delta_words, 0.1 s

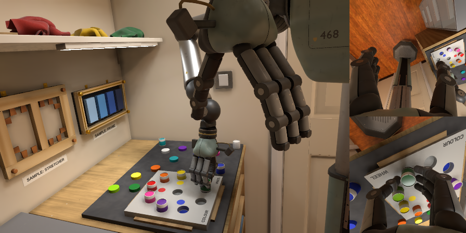R 64 429 720, -12 98 -15, -61 -19 -77, 31, tips 0 -24 145, 23 22 146, 0 25 147, -23 22 146. L 72 93 302, 0 100 0, -60 0 80, 126, tips 0 76 145, 23 -74 147, 0 -74 147, -23 -74 147. Base. Camera 1357, -3 27 96, 100 9 0

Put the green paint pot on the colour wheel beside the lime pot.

R left 2 down 5 near 3 tipaway 5 tipright 4 close 15t500502500i500500500m500496499r500500500 L right 0 tipaway 0 B500500500
